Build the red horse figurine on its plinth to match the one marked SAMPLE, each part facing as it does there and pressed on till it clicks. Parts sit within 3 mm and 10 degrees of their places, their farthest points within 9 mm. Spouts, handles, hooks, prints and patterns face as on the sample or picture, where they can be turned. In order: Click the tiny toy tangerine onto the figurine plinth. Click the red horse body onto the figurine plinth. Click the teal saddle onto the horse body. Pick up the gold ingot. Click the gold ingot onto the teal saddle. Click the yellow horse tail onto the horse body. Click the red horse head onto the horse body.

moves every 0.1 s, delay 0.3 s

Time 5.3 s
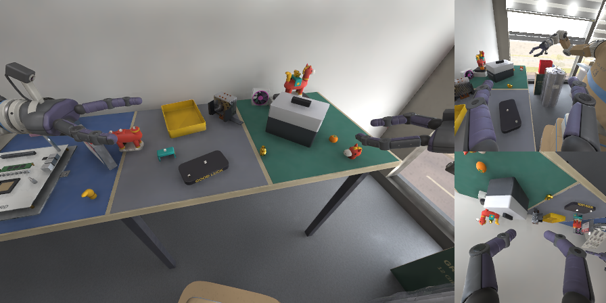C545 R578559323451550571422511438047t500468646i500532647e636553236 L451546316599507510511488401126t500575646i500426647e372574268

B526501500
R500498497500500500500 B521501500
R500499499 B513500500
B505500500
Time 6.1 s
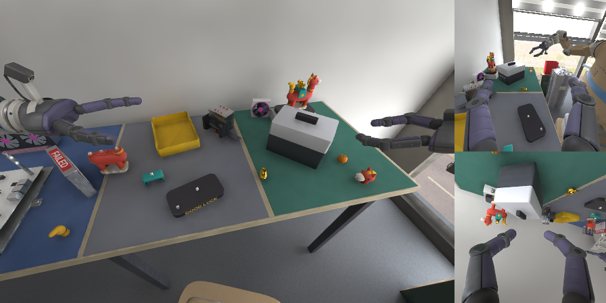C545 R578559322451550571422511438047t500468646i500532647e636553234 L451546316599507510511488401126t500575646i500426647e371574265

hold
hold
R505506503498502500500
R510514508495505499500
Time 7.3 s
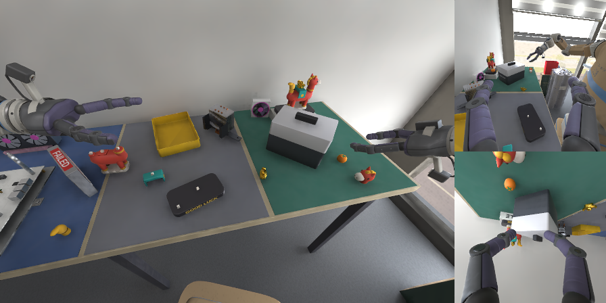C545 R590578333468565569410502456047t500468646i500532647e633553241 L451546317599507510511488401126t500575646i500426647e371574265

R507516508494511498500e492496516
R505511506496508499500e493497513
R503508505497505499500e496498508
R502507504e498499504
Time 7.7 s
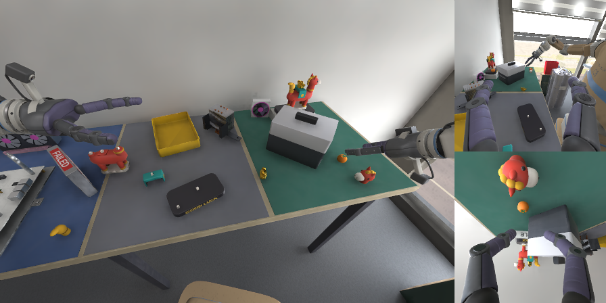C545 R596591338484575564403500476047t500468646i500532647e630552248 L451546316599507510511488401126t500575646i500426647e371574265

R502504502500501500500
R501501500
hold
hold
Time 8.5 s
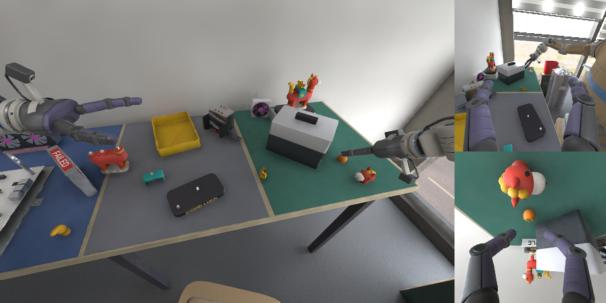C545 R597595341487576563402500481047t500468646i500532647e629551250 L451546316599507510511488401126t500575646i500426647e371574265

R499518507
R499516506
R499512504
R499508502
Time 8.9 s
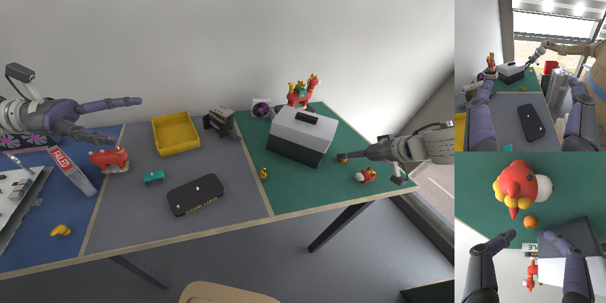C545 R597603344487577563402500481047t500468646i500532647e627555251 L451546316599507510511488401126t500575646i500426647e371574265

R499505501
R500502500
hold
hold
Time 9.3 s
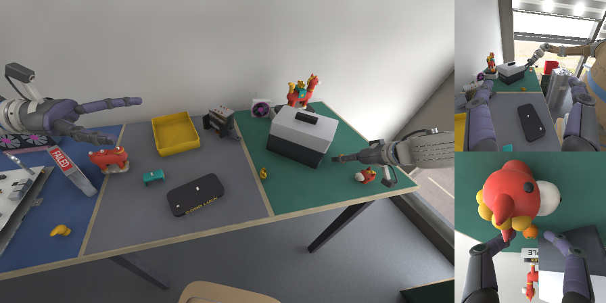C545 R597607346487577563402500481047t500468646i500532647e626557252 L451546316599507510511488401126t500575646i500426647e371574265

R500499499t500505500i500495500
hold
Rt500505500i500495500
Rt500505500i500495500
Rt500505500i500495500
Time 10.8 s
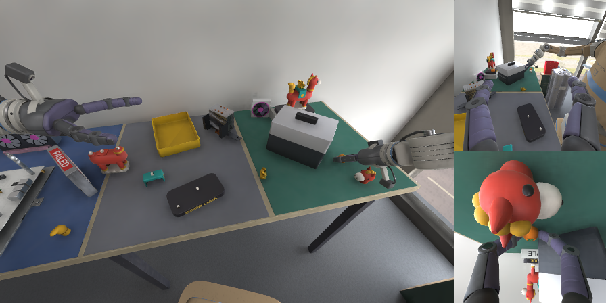C545 R597607346487577563402500481022t500481646i500519646e626557252 L451546316599507510511488401126t500575646i500426647e371574265

R499467498500498499500
R497461498500496500500
R494456497500495500500
R492453496500494500500e499469508
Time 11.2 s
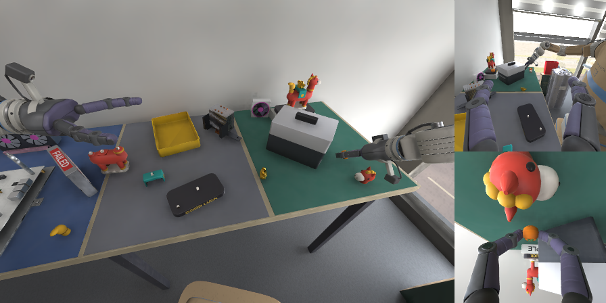C545 R597599346487576563402500479021t500482645i500519646e626553253 L451546316599507510511488401126t500575646i500426647e371574265

R489450495500493500500e499459507
R486451494499493500500e497457505
R480453492499492500500e494458504
R476456491500492500500e493461502
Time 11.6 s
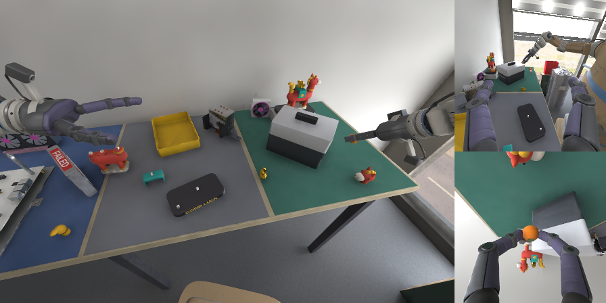C545 R592576344481576562405500470021t500482645i500519646e627540255 L451546316599507510511488401126t500575646i500426647e371574265

R470460489500491500500e491465502
R465465487500490501500e489465501
R461472485500490501500e489468499
R458478484500490500500e488472500
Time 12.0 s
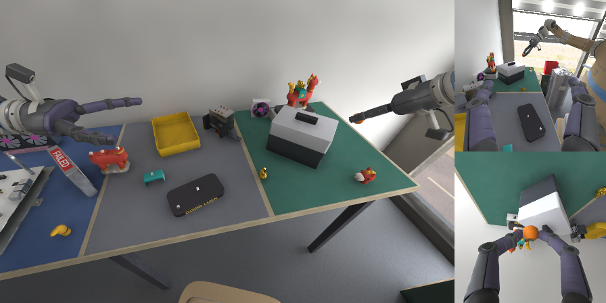C545 R582560341474577559409501459021t500482645i500519646e624523256 L451546316599507510511488401126t500575646i500426647e371574265

R455486483500490500500e487481505
R453491483500490500500
R453497482499490501500
R454502483499491501500
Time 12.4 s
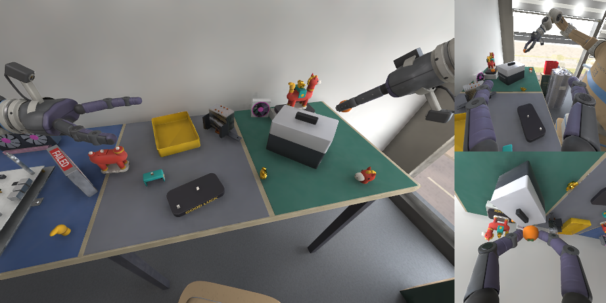C545 R563551335466577555416501446021t500482645i500519646e619511256 L451546316599507510511488401126t500575646i500426647e372574265

R453506483500491501500
R454508483500491500500
R454511483500492500500
R455514483500492501500
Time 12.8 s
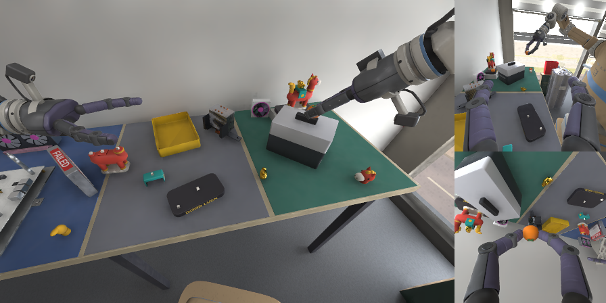C545 R540552327458577548425500434021t500482645i500519646e613509262 L451546316599507510511488401126t500575646i500426647e372574265

R456516483500491501500e479504516
R456518483500491501500
R458519484500492500500
R458521484501492500500
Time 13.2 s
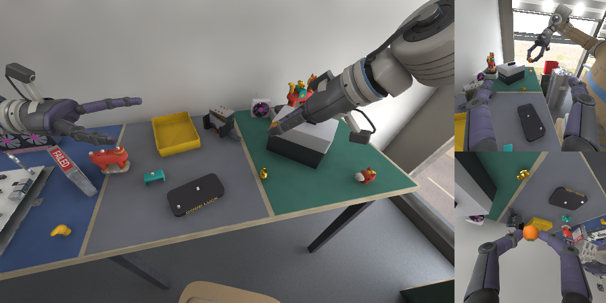C545 R519559320452577542434500425021t500482645i500519646e604510269 L451546316599507510511488401126t500575646i500426647e372574265

R459523484501492501500
R460523485500492501500
R461525485500491500500
R461527485500491500500
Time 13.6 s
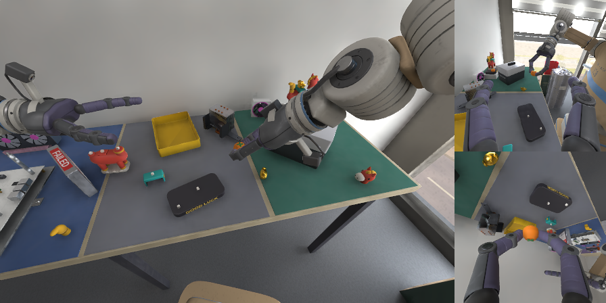C545 R502568314448577537442501418021t500482645i500519646e592514277 L451546316599507510511488401126t500575646i500426647e372574265

R464526486500491501500
R466526487500491501500
R471526489500491500500
R475524490501491500500
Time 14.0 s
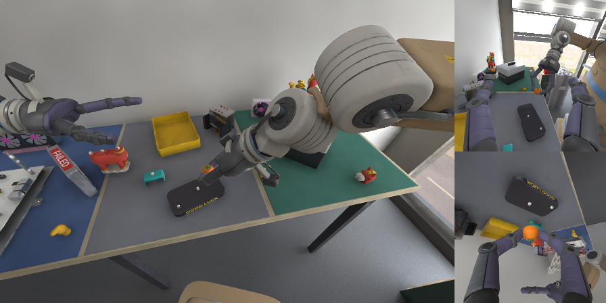C545 R483581308443577528456500410021t500482645i500519646e578521283 L451546316599507510511488401126t500575646i500426647e372574265

R480521492501492501500
R484520493500493501500
R488517495500495501500
R492514496
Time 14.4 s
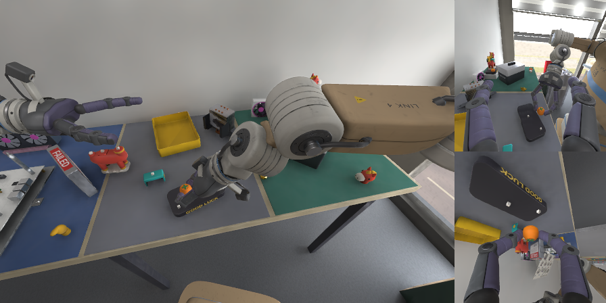C545 R473591304440577522466500406021t500482645i500519646e569530285 L451546316599507510511488401126t500575646i500426647e372574265

R496510497500499500500
R499507498
R500503498
hold
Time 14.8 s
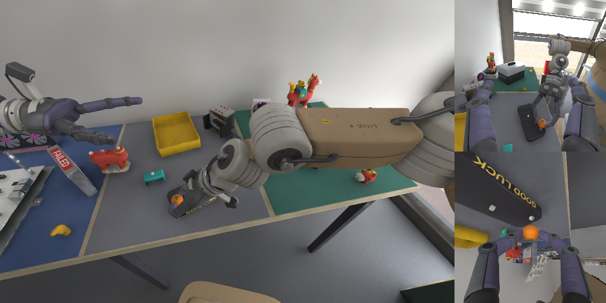C545 R468599303439577518471500404021t500482645i500519646e566535285 L451546316599507510511488401126t500575646i500426647e372574265

R501499499
R501499499
hold
hold
hold
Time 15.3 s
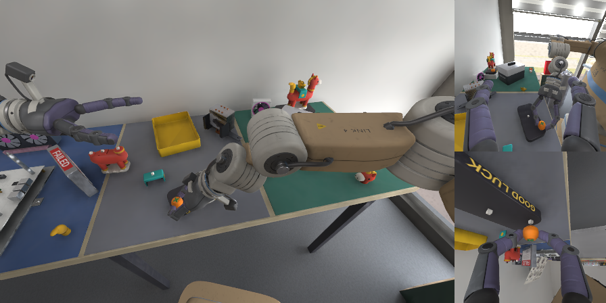C545 R468599303439577518471500404021t500482645i500519646e565536285 L451546316599507510511488401126t500575646i500426647e372574265

hold
hold
R502498499
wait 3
R500501499501500501500
R500502499
R500503499
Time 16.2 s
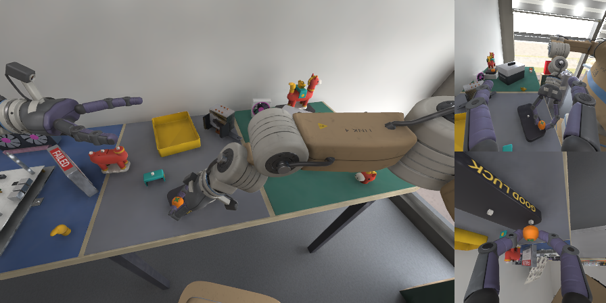C545 R469599303438577519471500404021t500482645i500519646e566536285 L451546316599507510511488401126t500575646i500426647e372574265

R501503499
R501503498
R501502499
R501502499
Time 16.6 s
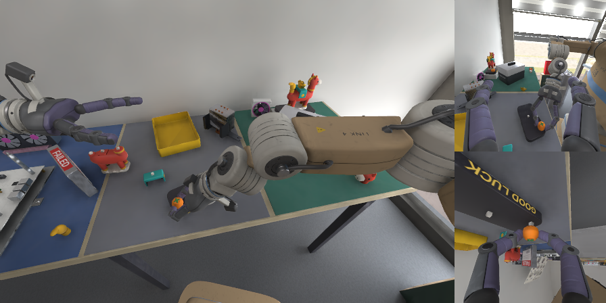C545 R468601303438576519471500404021t500482645i500519646e566537285 L451546316599507510511488401126t500575646i500426647e372574265

R501503499
R501504499
R501504499
R501506499
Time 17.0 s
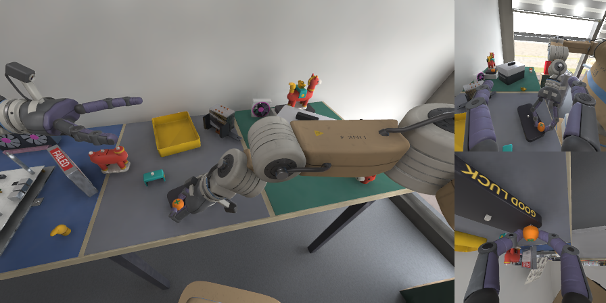C545 R468603303438576519471500404021t500482645i500519646e566539286 L451546316599507510511488401126t500575646i500426647e372574265

R501507499
R502508499
R501509499
hold
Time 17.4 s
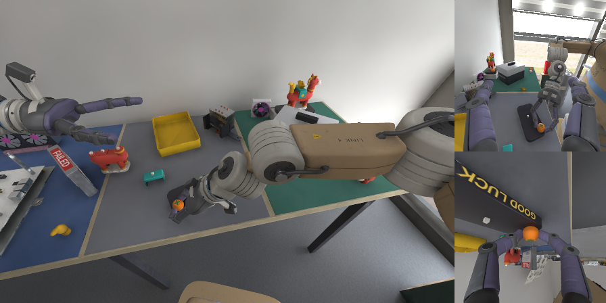C545 R468603303437575519471500404021t500482645i500519646e566540286 L451546317599507510511488401126t500575646i500426647e372574266

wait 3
R502505499
R502502499
R501499499
R501497499
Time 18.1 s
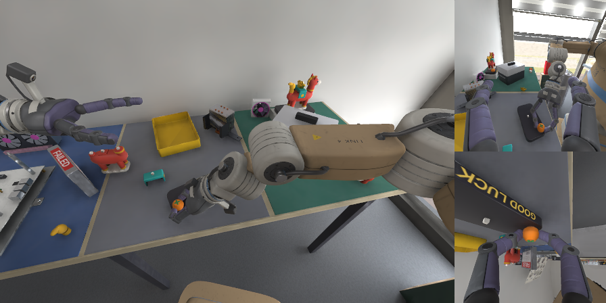C545 R468603303437575519471500404021t500482645i500520646e566540286 L451546317599507510511488401126t500575646i500426647e372574266

R501495499
R501493499
hold
R501496498
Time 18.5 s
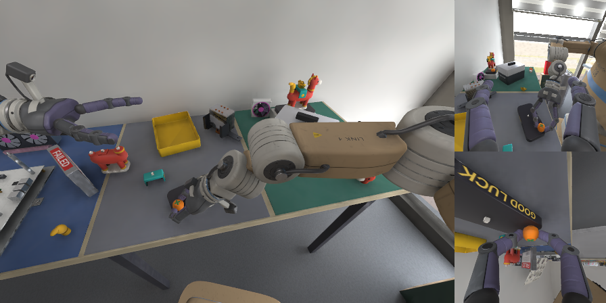C545 R468603303438576519471500404021t500482645i500519646e566539286 L451546316599507510511488401126t500575646i500426647e372574265

hold
hold
hold
R501500499
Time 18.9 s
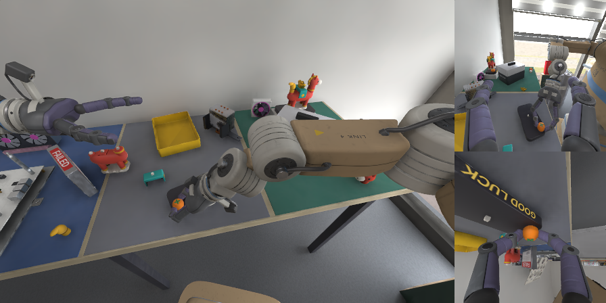C545 R468602303438576519471500404021t500481646i500519646e566538285 L451546316599507510511488401126t500575646i500426647e372574265

R501503499
R501502499
hold
hold
Rt500513495i500481493
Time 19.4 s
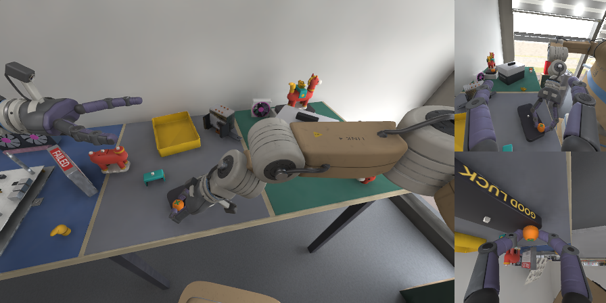C545 R468603303438576519471500404021t500482645i500519646e566539285 L451546316599507510511488401126t500575646i500426647e372574265

Rt500499500i500499500
Rt500498500i500502500
R501499499t500496500i500503500
Rt500489500i500509500
Rt500480500i500520499
Rt500483500
Rt500490500i500511499
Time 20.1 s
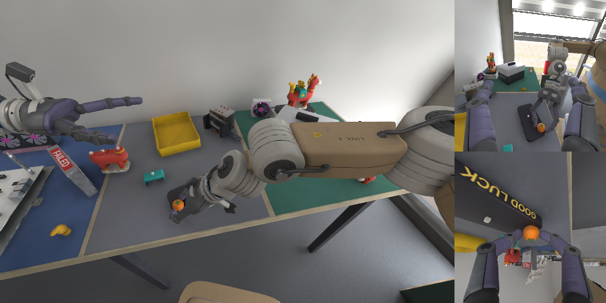C545 R468603303438576519471500404036t500474646i500526647e566539285 L451546316599507510511488401126t500575646i500426647e372574265

Ri500503500
hold
R504495500
R510488502
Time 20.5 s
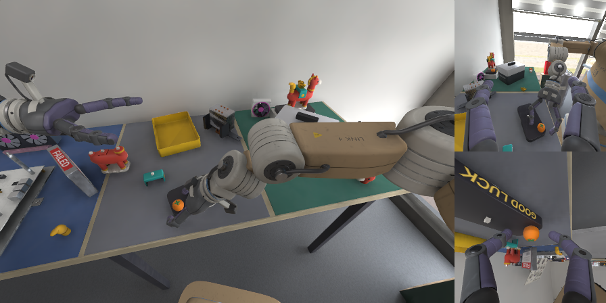C545 R468603303438576519471500404063t500460646i500540646e566539285 L451546316599507510511488401126t500575646i500426647e372574265

R517482507500501500500
R525479514500503500500
R530479520500504499500
R534478525500506499500
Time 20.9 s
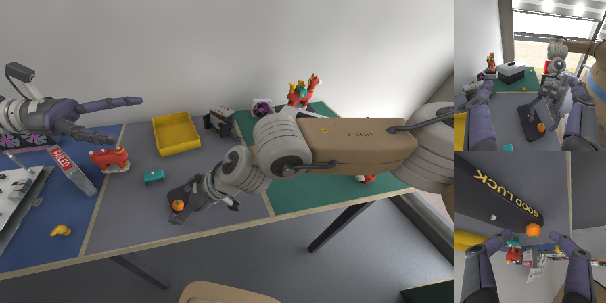C545 R472599305438576520470500405063t500460646i500540646e570536285 L451546316599507510511488401126t500575646i500426647e372574265

R535480526500506500500e525485495
R536482527500506500500
R534484526500506499500
R529487523500505499500
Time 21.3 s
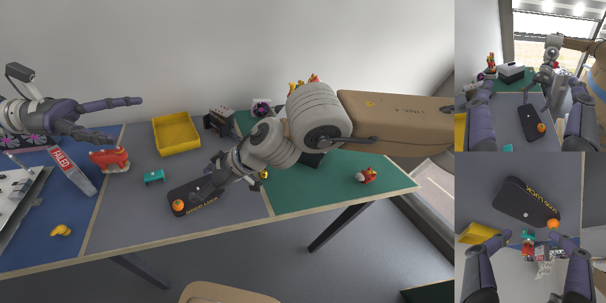C545 R489589317441576525462500408063t500460646i500540646e581530284 L451546316599507510511488401126t500575646i500426647e372574265

R525489520500504500500
R520492516500503500500
R515494512500502500500
R510495508500502500500
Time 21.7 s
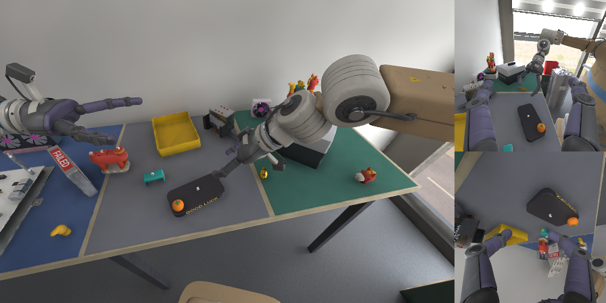C545 R499585326443577528456500410063t500460646i500540646e589527281 L451546316599507510511488401126t500575646i500426647e372574265

R506497503
R503498500
hold
hold
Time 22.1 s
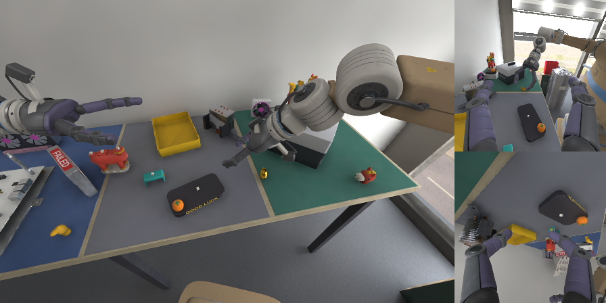C545 R504583330443577530454500411063t500460646i500540646e591526281 L451546316599507510511488401126t500575646i500426647e372574265

B500500502
B500500510
B500500520
B500500531
B500500541
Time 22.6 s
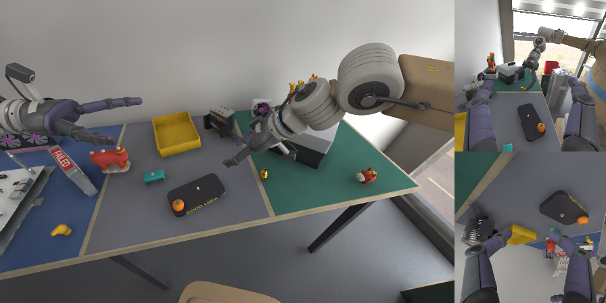C545 R504583330444577530454500411063t500460646i500540646e591526281 L451546316599507510511488401126t500575646i500426647e372574265

B500500550
B500500558
B500500565
B500500571
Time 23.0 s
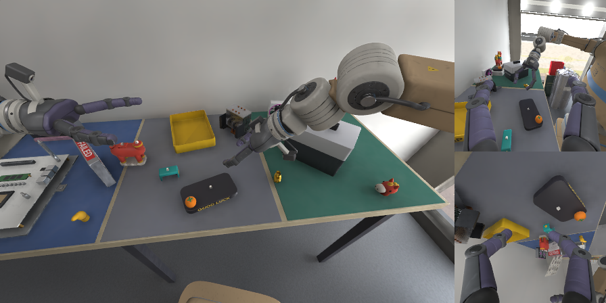C545 R504583330444577530454500411063t500460646i500540646e591526281 L451546316599507510511488401126t500575646i500426647e372574265

B500500575
B500500578
B500500579
B500500579
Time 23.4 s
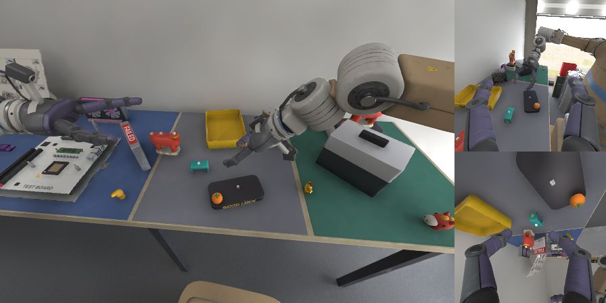C545 R504583330444577530454500411063t500460646i500540646e591526281 L451546316599507510511488401126t500575646i500426647e372574265

B500500577
B500500572
B500500567
B500500560
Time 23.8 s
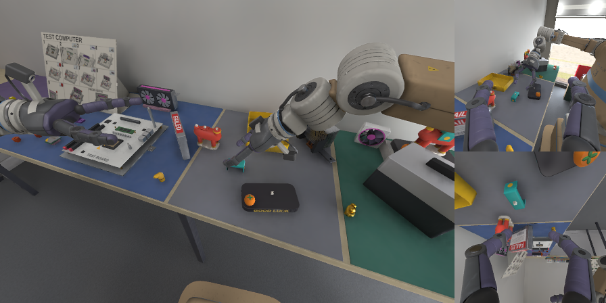C545 R504583330444577530454500411063t500460646i500540646e591526281 L451546316599507510511488401126t500575646i500426647e372574265

B500500554
B500500545
B500500534
B500500525
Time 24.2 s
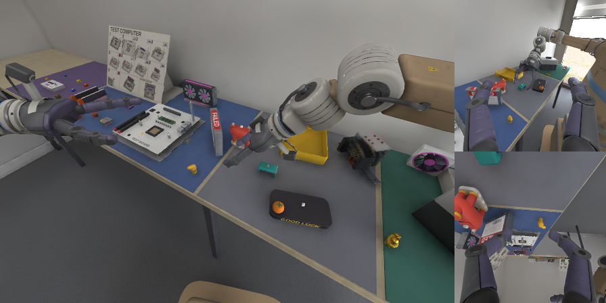C545 R504583330444577530454500411063t500460646i500540646e591526281 L451546316599507510511488401126t500575646i500426647e372574265

B500500514
hold
hold
R509496505500501500500 B500500500
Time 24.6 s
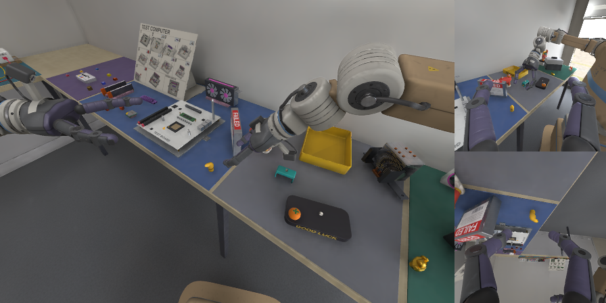C545 R504583330444577530454500411063t500460646i500540646e591526281 L451546316599507510511488401126t500575646i500426647e372574265

R519494513500503500500
R527492520500505500500
R532491525500505500500
R536491530500506500500
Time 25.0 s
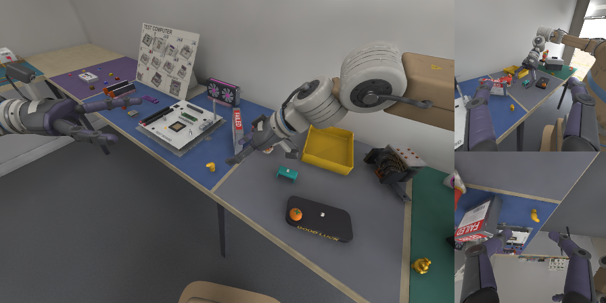C545 R508582333444577531452500412063t500460646i500540646e592526280 L451546316599507510511488401126t500575646i500426647e372574265

R538493532500507500500
R537496533501508500500
R533499530501508500500
R527503527501508500500
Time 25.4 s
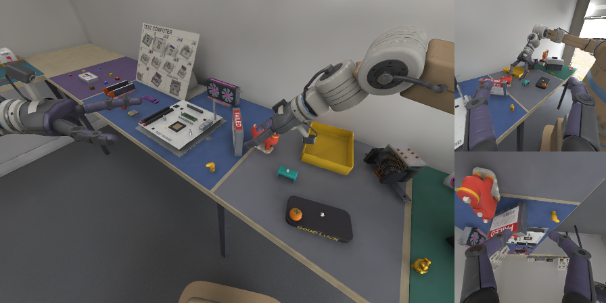C545 R523579346447577535444499417063t500460646i500540646e595524278 L451546316599507510511488401126t500575646i500426647e372574265

R519508521501508500500
R510510513
R505509507500502500500
R502505503
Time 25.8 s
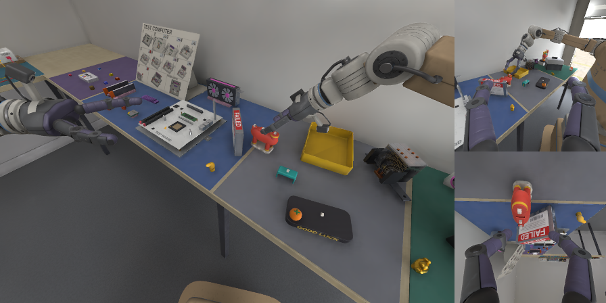C545 R535581359451577542435500424063t500460646i500540646e594526279 L451546316599507510511488401126t500575646i500426647e372574265

hold
hold
R501499498
hold
